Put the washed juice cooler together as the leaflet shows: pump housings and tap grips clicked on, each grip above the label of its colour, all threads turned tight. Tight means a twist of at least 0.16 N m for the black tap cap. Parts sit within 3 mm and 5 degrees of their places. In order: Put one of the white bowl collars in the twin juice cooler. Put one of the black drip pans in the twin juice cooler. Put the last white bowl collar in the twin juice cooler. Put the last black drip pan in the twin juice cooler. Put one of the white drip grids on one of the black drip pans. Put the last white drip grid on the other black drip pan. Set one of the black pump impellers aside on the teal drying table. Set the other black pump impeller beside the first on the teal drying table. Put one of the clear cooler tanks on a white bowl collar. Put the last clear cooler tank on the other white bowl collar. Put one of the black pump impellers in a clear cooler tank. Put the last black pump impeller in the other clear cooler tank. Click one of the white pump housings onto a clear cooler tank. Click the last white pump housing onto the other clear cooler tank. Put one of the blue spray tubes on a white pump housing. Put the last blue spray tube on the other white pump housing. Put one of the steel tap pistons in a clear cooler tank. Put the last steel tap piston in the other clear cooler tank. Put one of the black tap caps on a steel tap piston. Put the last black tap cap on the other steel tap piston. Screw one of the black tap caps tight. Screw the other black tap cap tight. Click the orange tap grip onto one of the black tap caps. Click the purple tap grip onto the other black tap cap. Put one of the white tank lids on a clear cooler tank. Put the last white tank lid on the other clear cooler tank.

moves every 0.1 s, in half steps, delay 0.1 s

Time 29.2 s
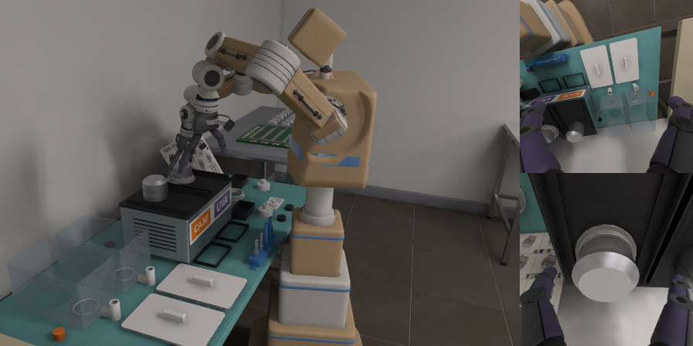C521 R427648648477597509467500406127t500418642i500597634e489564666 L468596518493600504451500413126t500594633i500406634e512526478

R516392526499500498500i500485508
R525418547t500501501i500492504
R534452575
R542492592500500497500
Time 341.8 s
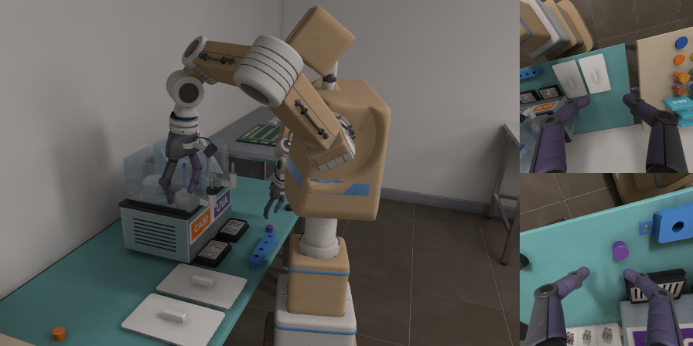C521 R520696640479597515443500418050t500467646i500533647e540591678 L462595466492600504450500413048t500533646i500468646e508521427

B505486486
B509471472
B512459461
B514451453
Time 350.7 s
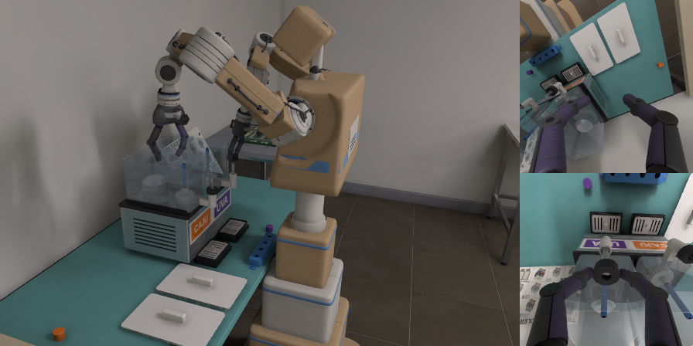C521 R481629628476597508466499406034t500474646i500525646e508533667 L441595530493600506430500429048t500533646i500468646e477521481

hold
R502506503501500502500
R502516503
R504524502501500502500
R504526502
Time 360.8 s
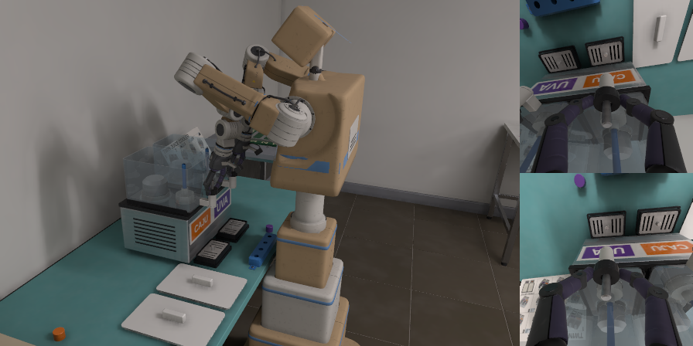C521 R481646628477596515447500415033t500475645i500524646e501544659 L466646585477596515446500416033t500526645i500476646e461541544

R500498497500592500500t500513497i500481494 L498496497500590500500t500487497i500518495
R502496499500546500500t500512497 L499498498500544500500t500488497i500517495
R503496500t500512497i500483495 L501496502500512500500t500490497i500516495
Rt500511497i500484496 Lt500492498i500514496
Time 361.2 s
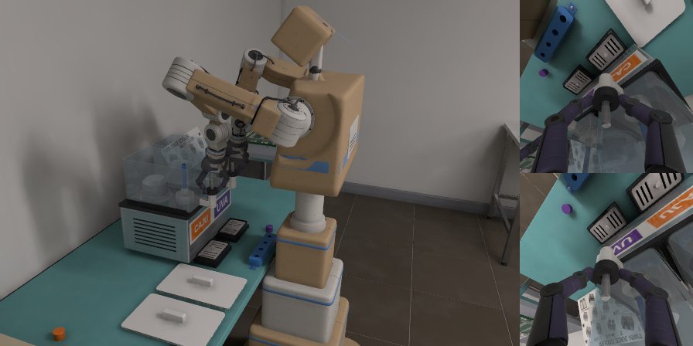C521 R481646628488596525411501454034t500474646i500525646e499547651 L465646584488596525411501454033t500525646i500475646e456542531

Rt500509497i500486496 L503498500t500494498i500512496
Ri500487496 Li500511497
Rt500507498i500488497 Lt500495498i500510497
Ri500489497
Lt500493499i500512497
Rt500507498 Lt500491498i500514496
Li500516495
Ri500490497 Li500514496
Rt500505499i500492498 Lt500494498i500510497
R504496502500498500500t500502500i500497500 L503498500500498500500t500498499i500504499
R504496502500490500500t500499500i500501500 L503498500500488500500t500501500i500499500
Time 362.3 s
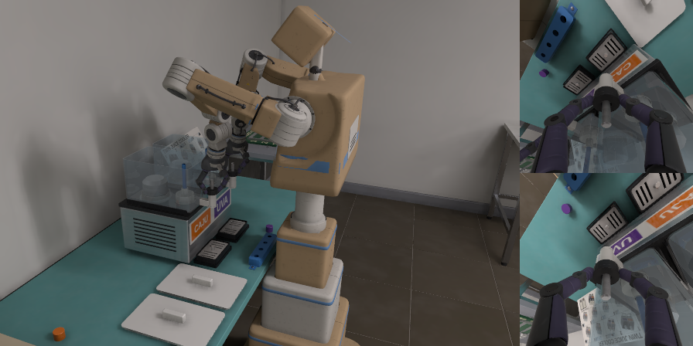C521 R481645628488596525412501453035t500474646i500525646e499547651 L466646584488596525411501454034t500525646i500475646e456542530

R504498502500462500500t500497500i500503500 L503498500500462500500t500503500i500497500
R505498503498432501500t500497500e507484525 L504498502498434501500t500503500i500497500e518492552
R505498506498408501500 L505496506498408501500t500503500
R505498506500392500500 L505496506500390500500
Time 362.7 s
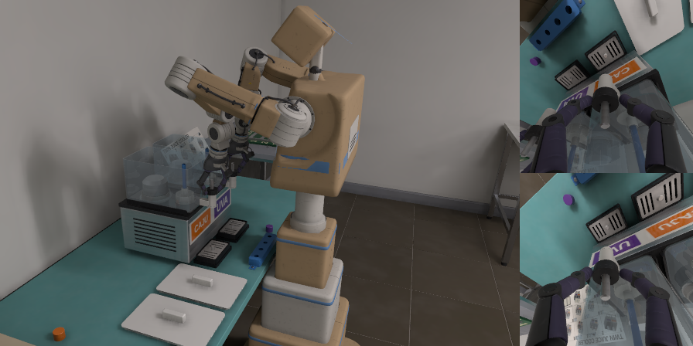C521 R481645628481596521428501431041t500471646i500528647e500545654 L465646584482596520427501432040t500528646i500471646e457542536

R505498506500384500500i500501500 L505498506500382500500e534506575
R504496505500386500500t500499500i500501500 L504498505498384501500e532508566
R502496503498396501500 L502496503498396501500
R501498502500414500500 L503498500501416502500
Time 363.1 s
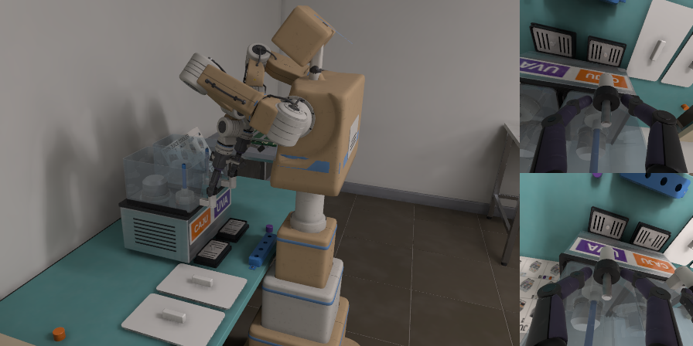C521 R481645629472596500500501400042t500470646i500529647e504543669 L465646585473596500500500400042t500530646i500471646e464542551

R500498500500450500500 L502498499501450502500t500501500
R500496497500482500500
L502498496
L502498496500500500500
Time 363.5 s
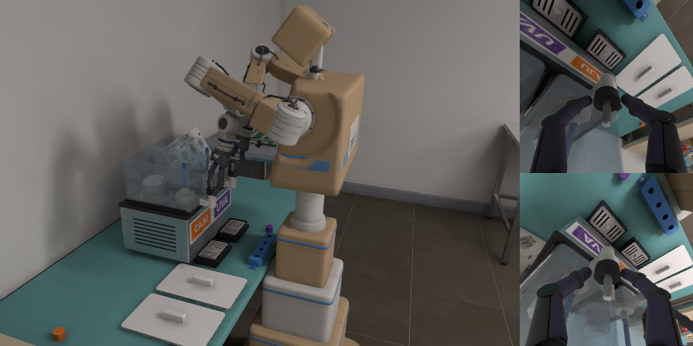C521 R481645629474596489540500408043t500470646i500529647e507545678 L466646585475596489540500408043t500530646i500471646e466545555

L502498499
hold
hold
hold
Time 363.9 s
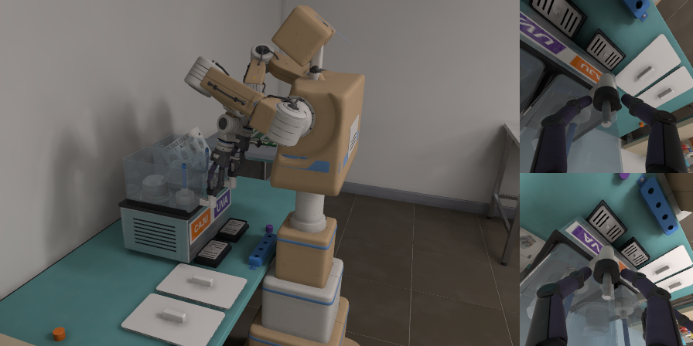C521 R481645629474596489540500408043t500470646i500529647e507544678 L466646585475596489540500408043t500531646i500471646e466545555

R503498498
R502498496
R502498496
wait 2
Rt500503499i500495499 Lt500496500i500504500
R503498498500504500500t500514496i500480494e499496496 L503498498500504500500
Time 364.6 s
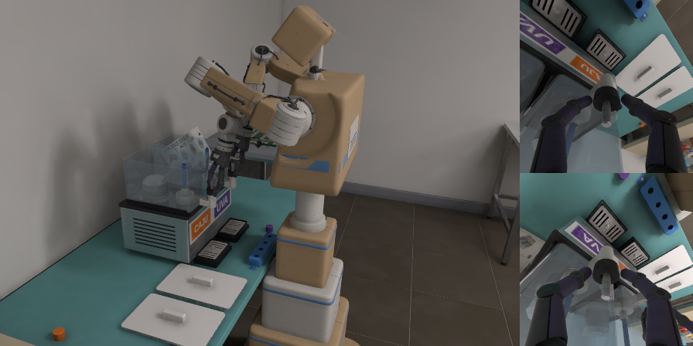C521 R481645629474596489540500408043t500470646i500529647e507545678 L466646585475596489540500408043t500531646i500471646e466545555

R503498498500520500500t500505499i500493498e495494484 L502498496500522500500t500496500i500504500
R502498496500542500500t500514496i500480493 L502498496500542500500t500496499i500507498
R502498496500576500500t500521493i500470488 L501498494500574500500t500487496i500520493e489484473
R502498493500604500500t500520493i500471488 L502498493500604500500t500479492i500531487
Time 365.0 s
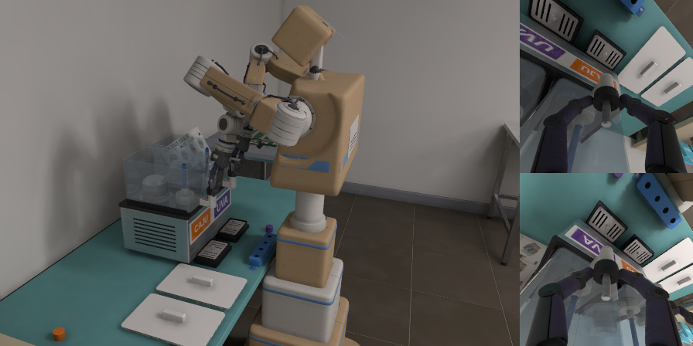C521 R481646628473596493525500403035t500474645i500525645e506544674 L466646585473596493525500403037t500527646i500474646e465544554

R501496492500616500500t500518494i500472489 L501496492500618500500t500481493i500527489
R499498493500618500500t500516495i500475491e482506422 L499496493502618499500t500482494i500526490e465494421
R498498494500620500500t500515496i500477493 L498496494502618499500t500484495i500524491
R499496496500612500500t500514496i500479494 L498496494500610500500i500523492
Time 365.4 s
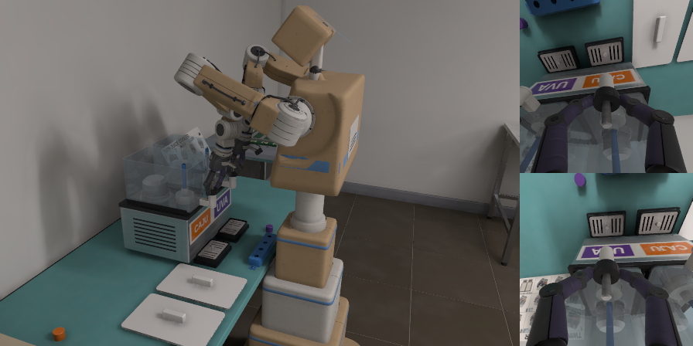C521 R481646628476596515447500415033t500475645i500524645e501544658 L466646585477596515446500416033t500525645i500476646e460541542

R500498497500570500500t500513496i500481494 L499496498501568502500t500486496i500522493
Rt500512497i500483495 L500496500500524500500t500487496i500521493
Rt500510497i500486496 L503496500500504500500t500489497i500520494
Rt500508498i500488497 Lt500490497i500519494
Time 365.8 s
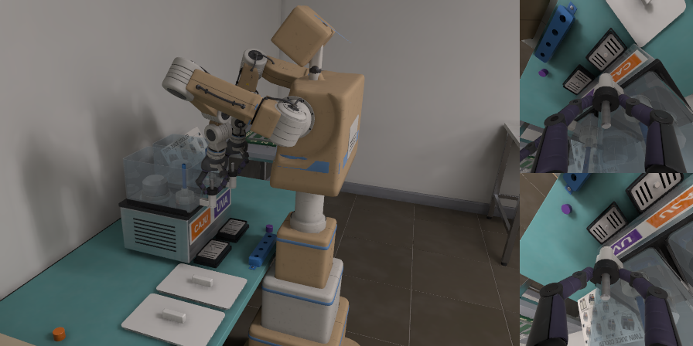C521 R481646628488596525411501454033t500474646i500524646e499547651 L465646584488596525411501454033t500525645i500475646e456542531

Rt500507498i500490497 Li500517495
Rt500506498i500491497 Lt500491497i500516495
Ri500491498 Lt500492498i500515496
hold
Rt500508498i500488497 L503496500i500514496
Rt500509498i500486496
Rt500510498 Lt500492498
Li500513496
Rt500509498 Lt500493498
Rt500504499i500493499 L503496500500498500500t500496499i500507498
R503498500500496500500t500500499i500499500 L503496500500496500500t500499500i500501500
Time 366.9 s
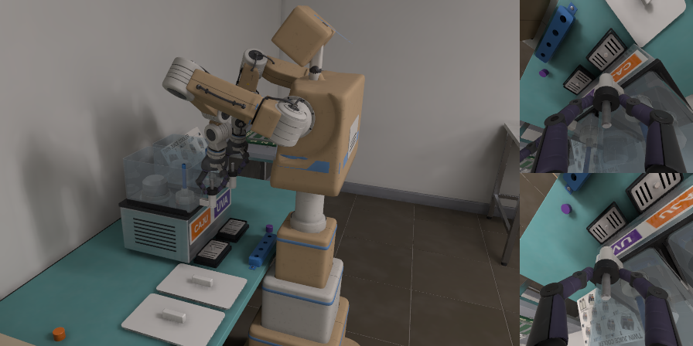C521 R481646628487596525412500453034t500474646i500524646e499547651 L466646584488596525411501454034t500526646i500475646e456542530

R503498500500476500500t500498500i500502500 L503496500500478500500t500502500i500498500
R504498502501446502500t500497500i500503500 L504498502500446500500t500503500i500497500e515492542
R505498503500418500500t500498500 L505498503498418501500
R505498506500398500500i500502500e513482551 L507496505498396501500
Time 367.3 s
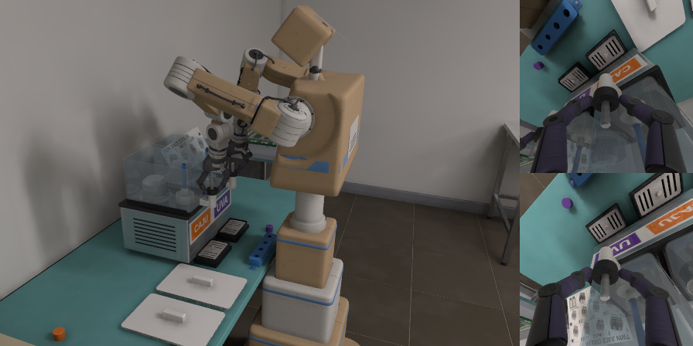C521 R481646627483596522422501437039t500471646i500526646e500546653 L465646584484596522422501438039t500528646i500472647e457541534

R505498506498388501500e518482568 L505496506500386500500i500499500
R507496505500386500500i500502500 L504498505500384500500t500501500
R504496505500390500500 L502498503498390501500
R501498504500406500500 L502498503498408501500
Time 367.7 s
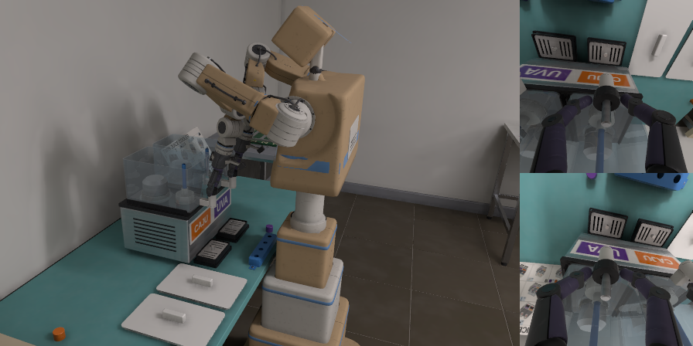C521 R481646628472596503492501400042t500470646i500528646e503543666 L466646585473596503492501400042t500529646i500471647e464542550

R500498500500432500500 L502498503500434500500
R502498499500468500500 L502498499501468502500
Le504498505
hold
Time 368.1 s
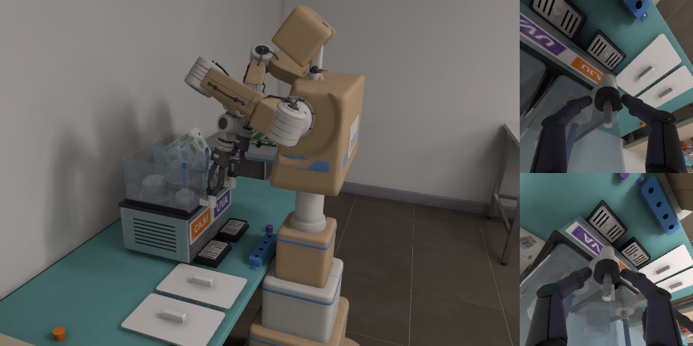C521 R481646629474596489540500408043t500470646i500529646e507544677 L466646586475596489540500408042t500530646i500471647e466545555

L503498498500500500500
hold
hold
Rt500502500i500496500 L502496499500502500500t500496500i500504500
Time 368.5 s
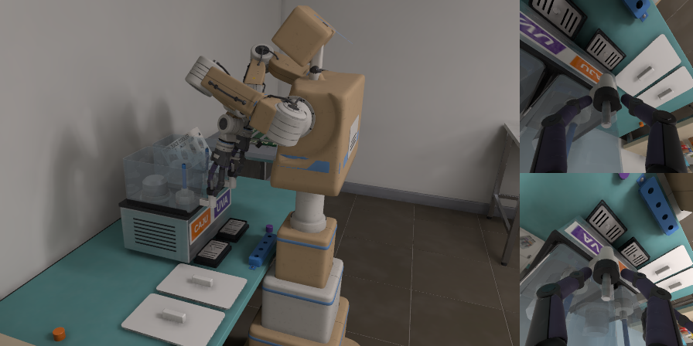C521 R481646629474596489540500408043t500470646i500529646e507544678 L466646585474596489540500408042t500530646i500471647e466544556

R503496498500504500500t500513497i500481495 L500496497500506500500
R502496496500520500500t500503499i500495499 L502498496500520500500t500499500i500501500
R502498496500542500500t500513496i500480493e488494466 L502498496500542500500t500494498i500510497
R501498494500574500500t500513496 L501498494500574500500t500487496i500519494
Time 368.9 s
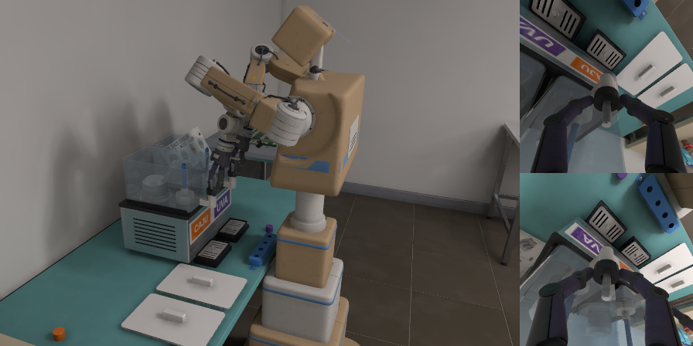C521 R481646628474596491534500406035t500474645i500525646e506544676 L466646585474596491534500406037t500528646i500474647e466544555

R502496493500604500500t500515495i500478492 L499498493502602499500t500483495i500525491
R499496493500616500500t500514496 L499498493502616499500t500483495i500523492e470486437
R499498493500622500500t500515495i500477492 L499498493500620500500t500483495
R498496494501620502500t500515496i500478493e485512433 L498496494500618500500t500485495i500521493
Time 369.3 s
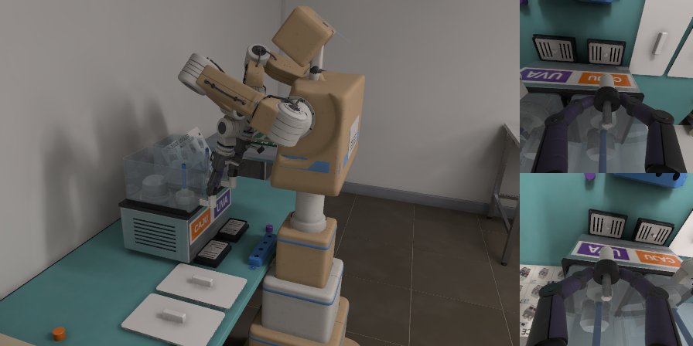C521 R481646628474596509467500406034t500475645i500524646e502544662 L466646585475596510466500406033t500526645i500476646e462541546

R499496496500608500500t500514496i500479493 L498496497500608500500t500487496i500519494
R500496497500570500500i500480493 L499496498501570502500t500488497i500518495
R502498499500528500500t500513496i500482494 L500498500501528502500t500489497i500516495
Rt500512497i500484495 Lt500490497i500516495
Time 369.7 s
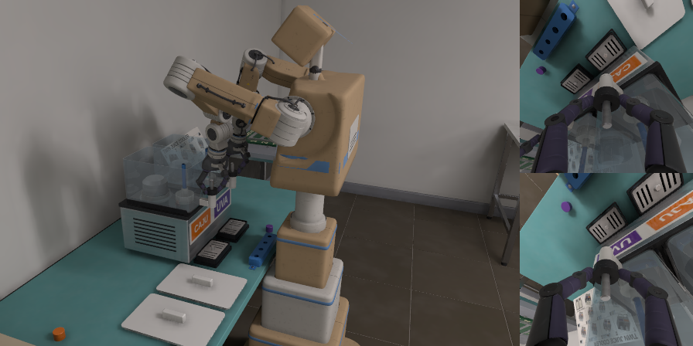C521 R481646628487596525412501452034t500474645i500524646e499547652 L465646584487596524412500452033t500526645i500475646e456542532

Rt500511497i500485496 Lt500491498i500514496
Rt500508498i500489497 Lt500494498i500510497
R503496500500496500500t500503499i500496499 L503496500500496500500t500498499i500504499
R503496500500488500500t500499500i500501500 L503496500500488500500t500501500i500499500
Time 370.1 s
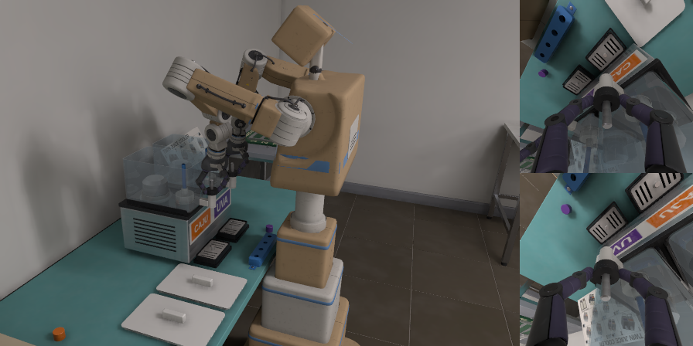C521 R481646628488596525411501454034t500474646i500524646e499547651 L465646584487596525411500454034t500526646i500475646e456542531

R506498501500462500500t500497500i500503500 L504498502500462500500t500503500i500497500
R506498501498432501500e507484525 L505498503500432500500i500497500e518492552
R505498506498408501500 L507498505500408500500
R505496506500392500500 L505498506500392500500
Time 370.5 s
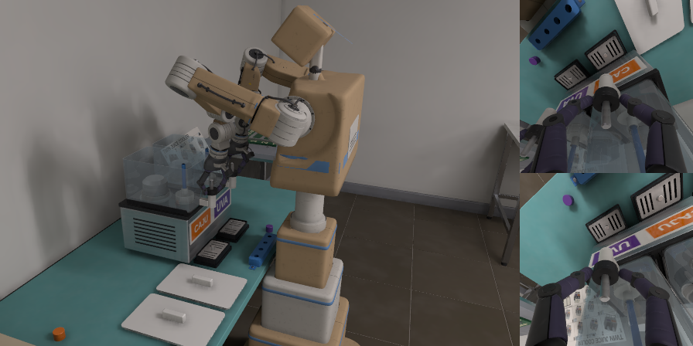C521 R481646627481596520427500431040t500471646i500527646e500545654 L465646584482596521427501431039t500528646i500472646e458541537

R505498506500386500500 L505498506500384500500i500499500e533506571
R502498506500386500500i500502500 L504498505500384500500t500501500e531510562
R502496503500396500500 L502496503498396501500
R501496502498416501500t500499500e524504565 L501496502500418500500
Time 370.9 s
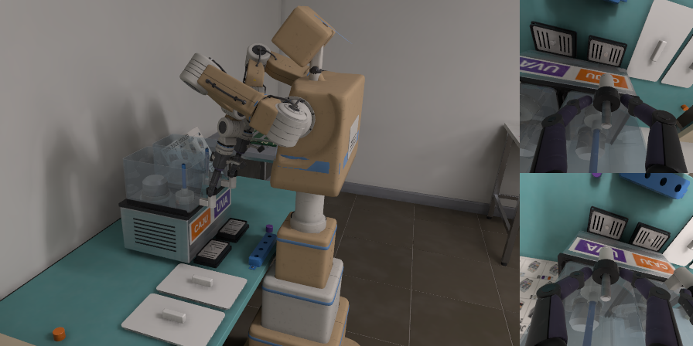C521 R481646628472596500501500400041t500470646i500528646e504543669 L466646585473596500502501400042t500529646i500471646e464542552

R502498499498450501500 L502498499500452500500
hold
hold
hold
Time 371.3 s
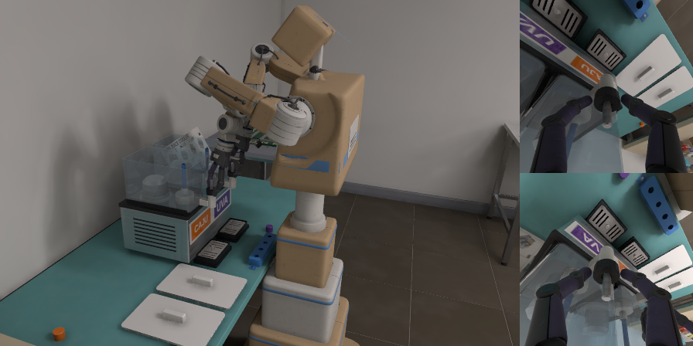C521 R481646629474596489540500408043t500470646i500529646e507544677 L466646585475596489540500408042t500530646i500471646e466544556

L502498499500500500500
hold
Rt500504500i500496500 Lt500496500i500504500
hold
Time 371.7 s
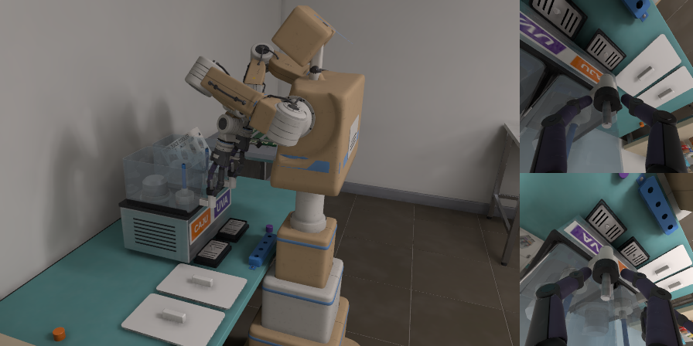C521 R481646628474596489540500408043t500470646i500529646e507544677 L466646585475596489540500408042t500530646i500471646e466544556

R503498498502512499500t500504500i500496500 L502498496500512500500t500496500i500504500
R503498498502530499500i500496499 L502498496500530500500t500495499i500508498
R502498496500558500500t500510497i500485495 L502498496501560502500t500489497i500517495
R502498493500592500500t500518494i500474490 L501498494501592502500t500488496i500518494e483482462
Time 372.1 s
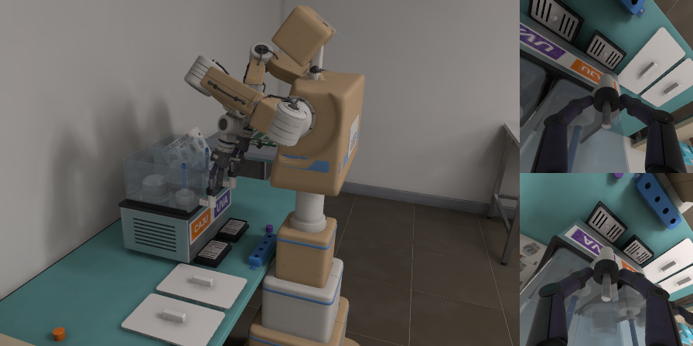C521 R481646628473596493525500403038t500473646i500526646e506543675 L466646585473596493525500403036t500527646i500475646e466544555

R499498493500612500500t500518494i500473490 L499496493500610500500t500486496i500519494
R499496493501620502500e479504412 L498496491500618500500t500485496
R498496494501620502500i500476492 L498496494500620500500i500520494
R498496494500620500500t500515495i500478493 L498496497500620500500t500487496i500519494e465504411
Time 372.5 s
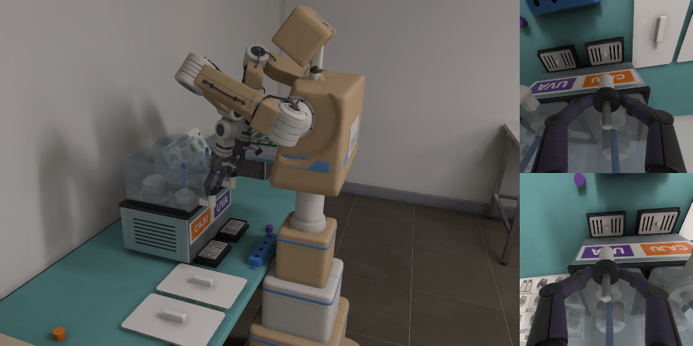C521 R481646628476596515447500415034t500474645i500524646e501544659 L466646585477596515447500415034t500526645i500475646e461541545

R500496497500594500500i500479494 L499496498500592500500t500489497i500517495
R502496499500548500500t500514496i500481494 L500496500500548500500t500490497i500515495
Rt500513496i500482494 Lt500492498i500513496
Rt500508498i500489497 Lt500493498i500512496
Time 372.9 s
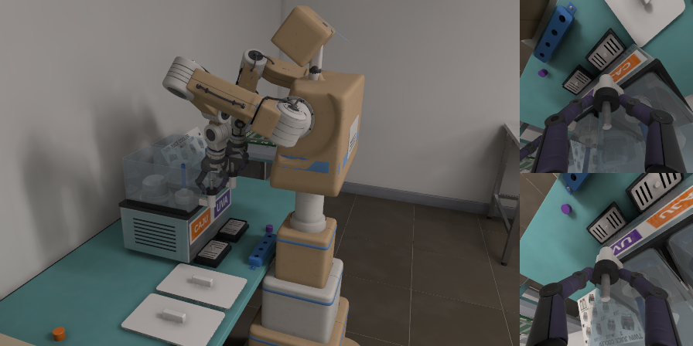C521 R481646628488596525411501454034t500474646i500524646e499547651 L465646584488596524411500454034t500526646i500475646e456542531

Rt500504499i500494499 Li500511497
Ri500494499
hold
R504496502
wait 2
R502498503500496500500t500503499i500495499 L503496500500496500500t500495499i500509498
R504498502500488500500t500501500i500498500 L503496500500488500500t500498500i500503500
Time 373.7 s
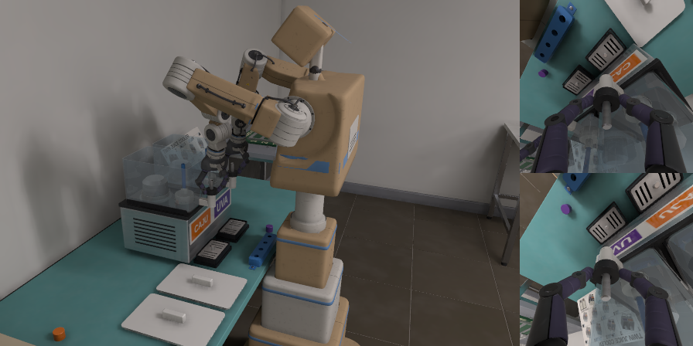C521 R481646628487596525411500454036t500473646i500526647e499547651 L465646584488596524411500454034t500526646i500475646e456542531

R504496502500462500500t500499500i500501500 L504498502500462500500t500501500i500499500
R505496503500434500500t500497500i500503500e507482522 L505498503500434500500t500503500i500497500e517494550
R505498506500406500500 L507498505500406500500
R505498506500392500500i500503500 L505498506500392500500
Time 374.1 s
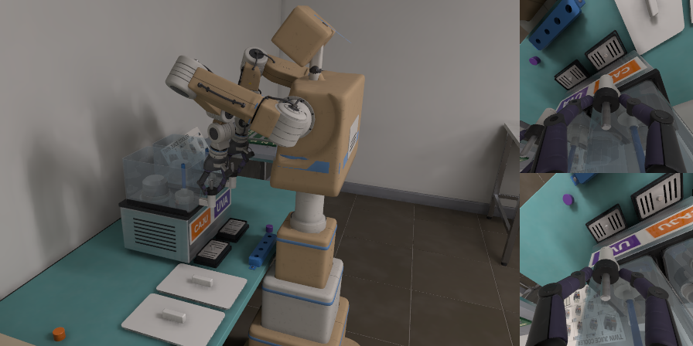C521 R481646628481596520428500431039t500471646i500527647e500545654 L465646584482596520427501431038t500527646i500473647e458541537

R505498506500384500500 L504498505498382501500t500501500i500498500e534506575
R504498505498386501500 L504496505498384501500t500501500
R502496503498398501500e528504583 L504496505498398501500
R501496502500416500500 L502498503500416500500
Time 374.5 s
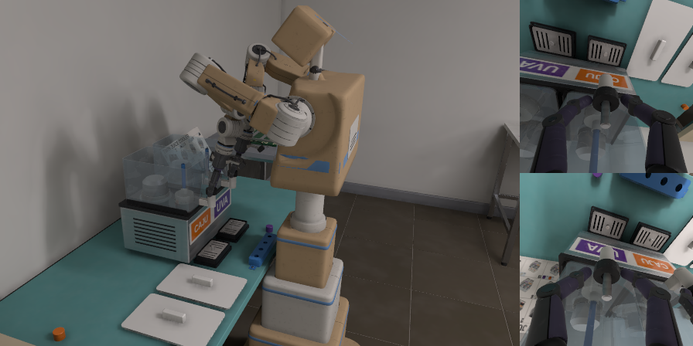C521 R481646628472596500501500400043t500470646i500529647e504543669 L465646585473596500501500400042t500530646i500471647e464542552

R500496500500450500500 L502498499501450502500
hold
R502498496
L500498497
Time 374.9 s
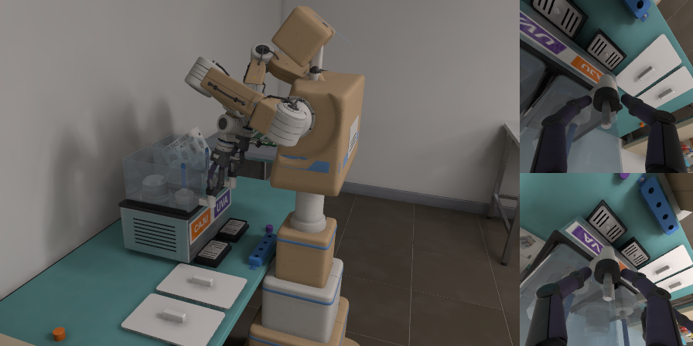C521 R481646629474596489540500408044t500470646i500529647e507544678 L466646586475596489540500408043t500530646i500470647e466545556

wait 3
L500498497
hold
R500498497
hold
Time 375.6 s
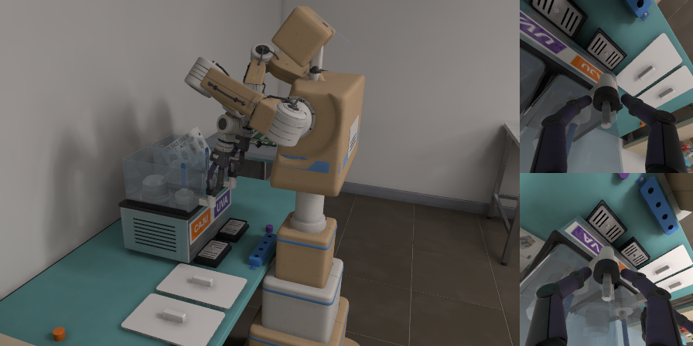C521 R481646629474596489540500408044t500470646i500529647e507544678 L465646585474596490540501408043t500530646i500470647e466545556

hold
R503498498t500505500i500495500 Lt500497500i500505499
R503498498500504500500 L503498498500504500500t500487497i500520494
R503498498500520500500t500503500i500495499 L502498496500520500500t500495499i500508498
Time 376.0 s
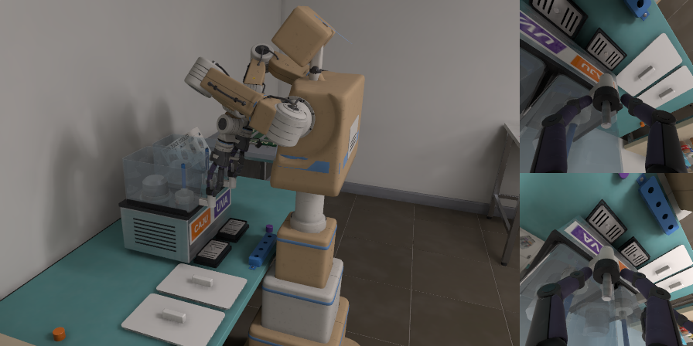C521 R481646629474596489539500408039t500472646i500528647e507544678 L465646585474596490539500408039t500528646i500472646e466545556

R502498496500542500500t500509497i500485495 L502498496500542500500t500487496i500520494e496488488
R502498493500576500500t500514495i500478492 L502498493500576500500t500483494i500526490
R502496493502604499500t500512496i500481494e474492416 L501498492500604500500t500484495i500524492
R501496492502618499500t500511497 L501498492500616500500i500522492
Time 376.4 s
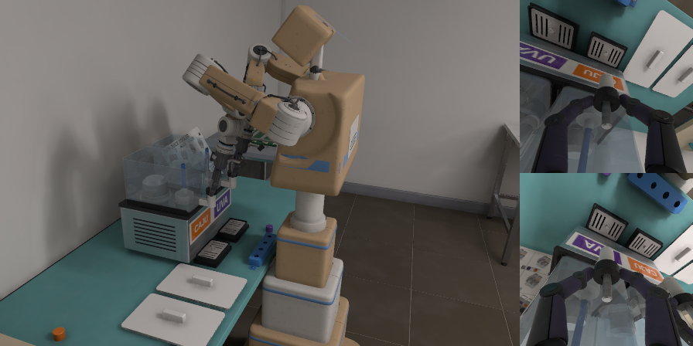C521 R481646628472596500500500400034t500475645i500525646e504544671 L465646585472596501499500400033t500525645i500476646e465543553

R499496493501622502500i500483495 L499496493500620500500t500486496i500521493e466492422
R498496494501618502500t500510497 L499498493500618500500t500487496i500519494
R499496496500608500500i500485496 L499498496500608500500t500488497i500518495
R500496497500570500500t500509497i500486496 L500496497500570500500t500489497i500517495
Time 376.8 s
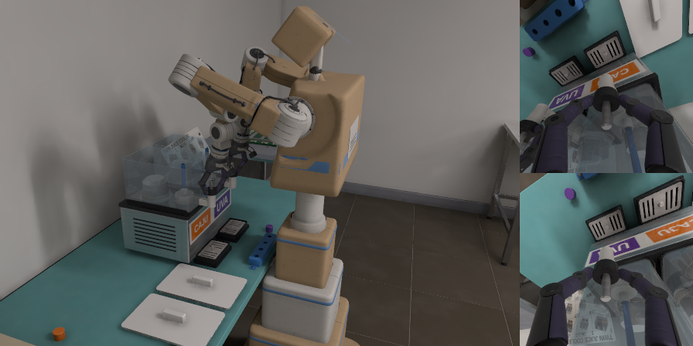C521 R481646628483596522423501436034t500474646i500524646e500545654 L465646585482596521423500436033t500525645i500476646e458541538

Rt500509498i500487497 L502496499500528500500t500490497i500516495
R503496500500504503500i500488497 Lt500491498i500515496
Rt500509498 Lt500492498i500514496
Rt500508498i500489497 L503498500i500513496
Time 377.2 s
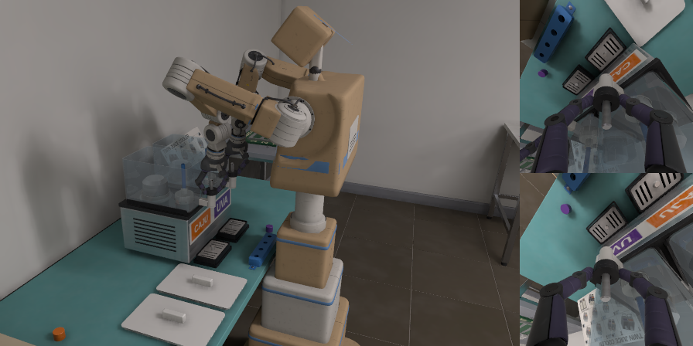C521 R481646628487596525411500454034t500474646i500524646e499547651 L465646585488596525411500454033t500525646i500475646e456542531

Rt500505499i500492498 Lt500494498i500509497
R503496500500496500500t500502499i500497499 L503498500500496500500t500498499i500503499
R503496500500488500500t500499500i500501500e503492500 L503498500500488500500t500501500i500499500e503496510
R504498502500462500500t500497500i500503500 L503498500500462500500t500503500i500497500
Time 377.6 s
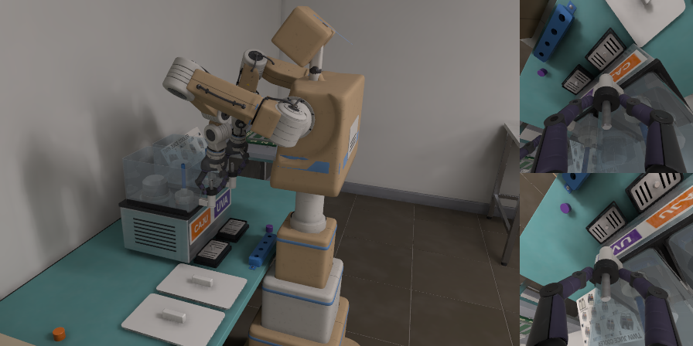C521 R481646628487596525412500452036t500473646i500525647e499547651 L465646585487596524412500452035t500526646i500474646e456542531

R504498502500432500500t500497500i500504500 L504498502500432500500t500503500i500497500
R505498503500408500500 L505498503500408500500e526496568
R505498506500392500500 L505496506500392500500
R506498508500386500500e518490578 L503496508498384501500
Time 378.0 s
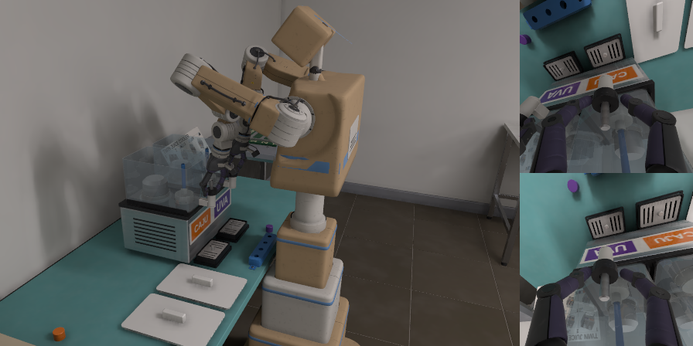C521 R481646628476596515450500414043t500470646i500529647e501544656 L465646584477596515449501414041t500529646i500471646e459541541

R505496506500384500500i500501500e524496588 L504498505498382501500
R502496503500398500500e525504580 L502498503500398500500i500499500
R501498502500414500500 L504498502500416500500t500501500
R502498499500450500500 L502496499500452500500
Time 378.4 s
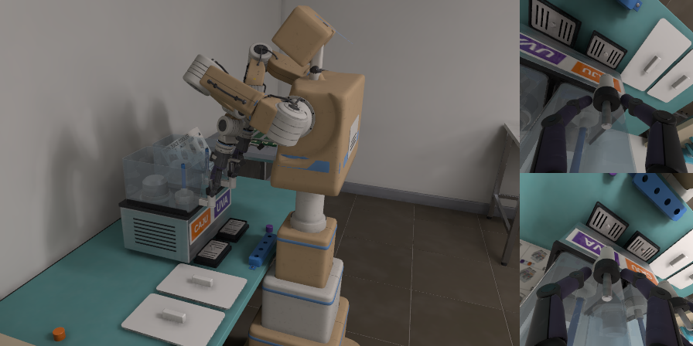C521 R481646629473596493526501404044t500470646i500529647e505543672 L465646585474596493527500404042t500530646i500471646e465543553

L502498499501482502500
L502498496
hold
Rt500505500i500495500 L502498499500502500500t500496500i500504500
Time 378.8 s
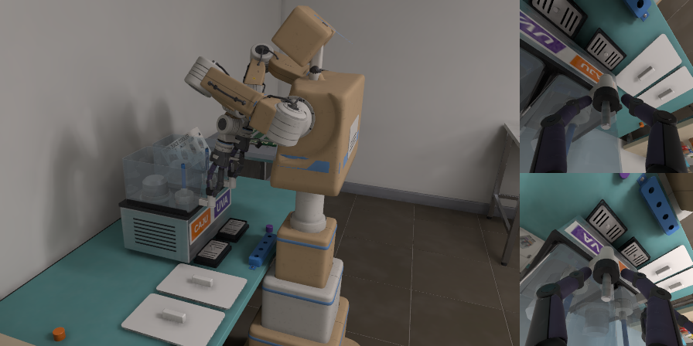C521 R481646628474596489540500408044t500470646i500529647e507544677 L465646585475596489540501409043t500530646i500470646e466545556

Rt500508498i500489497
R502498499500504500500t500504500i500496500 L502498499500506500500t500496500i500504500
R502498499500520500500t500508498i500488497 L503496498500520500500t500497499i500505499
R502496496500542500500t500513496i500480494 L502496496500542500500t500489497i500516495
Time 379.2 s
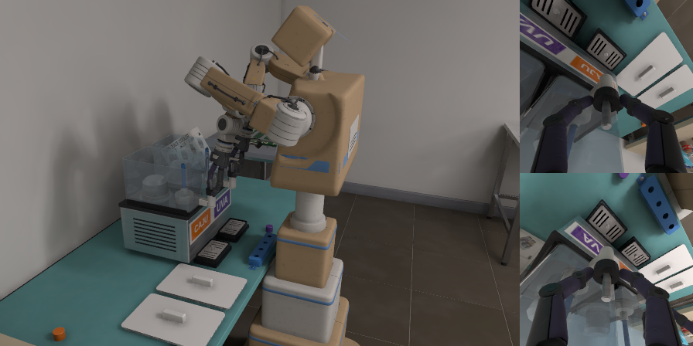C521 R481646629474596490537500407036t500474646i500526646e507544677 L465646585474596490537500407037t500527646i500474646e466545555

R502498493500576500500t500515495i500476492e480492442 L501498494500576500500t500481494i500527490e489484473
R502498493500604500500t500514496i500478493 L501498492500604500500t500481494i500527490
R501496492500616500500t500512497i500481494 L501496492500614500500i500525491
R499498493500622500500t500510497i500484495e481508421 L499498493500620500500t500484495i500522493e463494422
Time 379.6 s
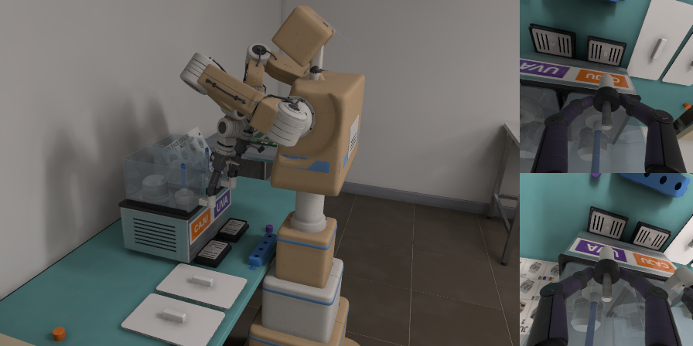C521 R481646628473596506477500403034t500475646i500525646e503543666 L465646585474596506476500403033t500525645i500476646e464542550

R498498494500618500500t500509497i500486496 L498498494502618499500t500487496i500520494
R499498496500610500500t500508498i500489497 L498496497500610500500t500488497i500518495
R500498497500570500500t500507498i500490497 L499496498501570502500t500490497i500516495
R502496499500524500500 Li500515496
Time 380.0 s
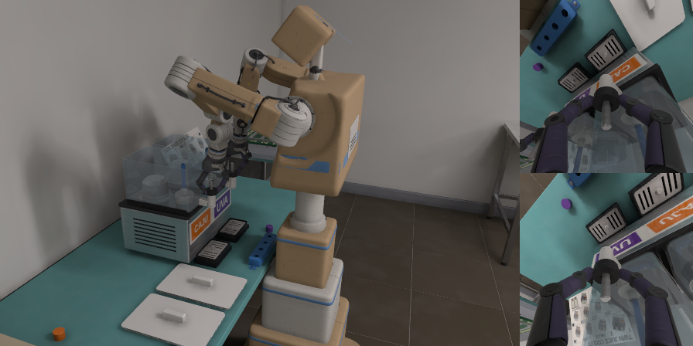C521 R481646628487596524413501450034t500474646i500524646e499546652 L465646584487596524413500450033t500525646i500475646e456542533

Ri500491498 L503498500500504500500t500492498i500513496
Lt500493498i500512497
Lt500494498i500511497
hold
Ri500491498 Li500510497
